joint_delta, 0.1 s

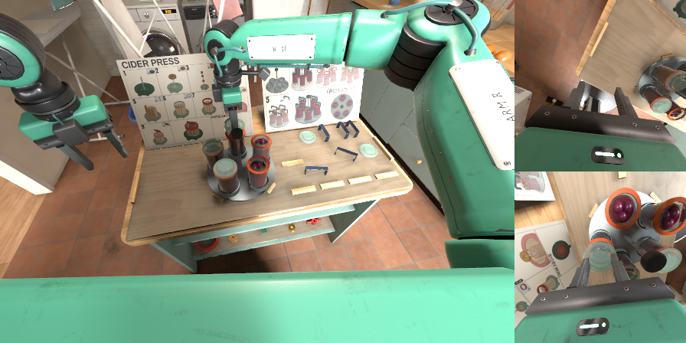R joints 106 7 -103 79 -73 82 -31, 606 61 167, 0 0 -100, -98 -18 0, 41. L joints 109 72 -89 130 107 -101 90, 407 322 229, 0 0 -100, 50 -86 0, 57. Torso joints 557. Camera 129 1 540, 60 -1 -80, -2 -100 0

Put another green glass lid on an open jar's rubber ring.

R498500499501498498501475
